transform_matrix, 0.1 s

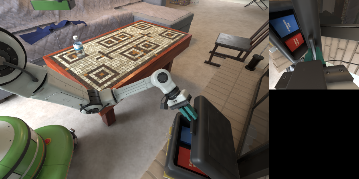R 890 66 588, 62 -54 -57, 54 -24 81, 15. Camera 610 -238 1080, 5 70 -71, 100 -6 1
matrix: 0.578 0.536 0.616 0.890 0.804 -0.243 -0.543 0.066 -0.141 0.809 -0.571 0.588; gripper: 0.015

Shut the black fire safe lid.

matrix: 0.598 0.396 0.697 0.866 0.795 -0.179 -0.580 0.077 -0.105 0.901 -0.421 0.548; gripper: 0.000
